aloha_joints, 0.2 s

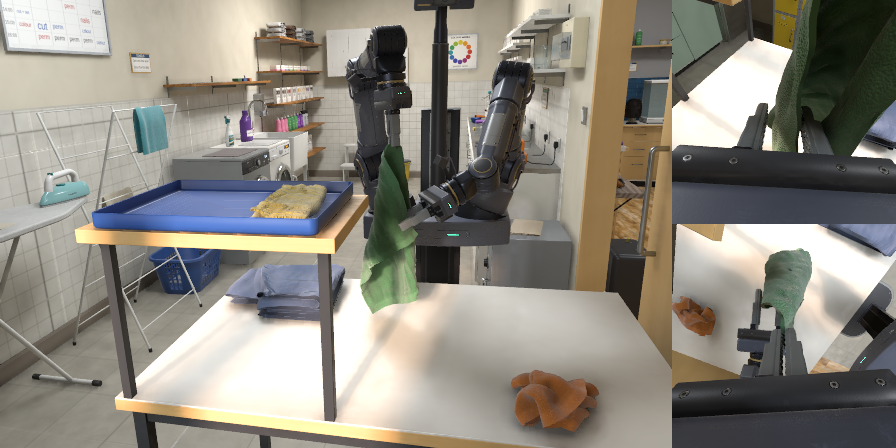R joints -29 39 -8 47 -11 98 80, 545 -73 1266, 5 7 -100, -86 -51 -8, 3. L joints -21 46 -16 92 82 44 -124, 584 -50 1080, 34 -83 -45, -93 -38 0, 34. Torso joints 590. Base. Camera 1798 93 1415, -94 -23 -27, -23 97 -3
[-0.363, 0.795, -0.279, 1.601, 1.437, 0.762, -2.167, 0.31, -0.513, 0.674, -0.145, 0.823, -0.195, 1.707, 1.403, 0.03, 0.590, 0.000, 0.000, 0.000]

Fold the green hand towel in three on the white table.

[-0.361, 0.800, -0.274, 1.633, 1.474, 0.712, -2.209, 0.31, -0.513, 0.674, -0.145, 0.823, -0.195, 1.707, 1.404, 0.04, 0.590, 0.000, 0.000, 0.000]
